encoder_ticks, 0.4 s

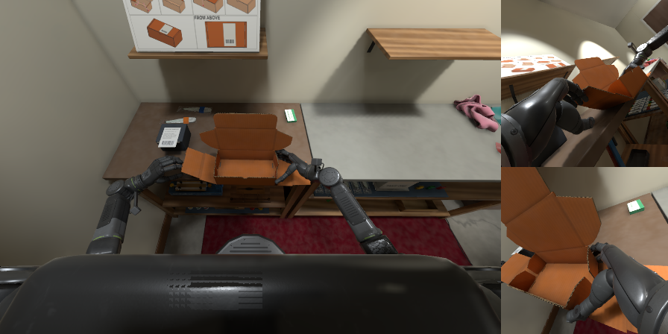R joints 3 26 -18 95 79 -39 14, 431 -99 808, -3 88 -47, 100 1 -5, 96, tips 15 -25 115, 21 121 114, 4 121 116, -12 116 116, -28 113 96. L joints 3 27 10 65 126 -82 -107, 407 285 815, 43 -74 -51, -26 44 -86, 35, tips 15 -22 125, 21 -72 125, 4 -72 125, -12 -72 121, -28 -75 109. Torso joints 335. Base. Head 0 58. Camera 66 1 1411, 52 0 -86, 0 -100 0
2077,2349,1847,3124,2945,1606,2204,96,15,-25,115,21,121,114,4,121,116,-12,116,116,-28,113,96,2080,2357,2160,2786,3486,1111,827,35,15,-22,125,21,-72,125,4,-72,125,-12,-72,121,-28,-75,109,335,0,0,2048,2048,2709

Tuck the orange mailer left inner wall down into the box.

2078,2349,1847,3123,2946,1606,2204,96,14,-26,114,21,120,115,4,120,116,-12,116,116,-28,113,96,2085,2379,2094,2918,3437,1171,931,35,15,-22,125,21,-71,126,4,-71,125,-12,-72,121,-28,-75,109,335,0,0,2048,2048,2708
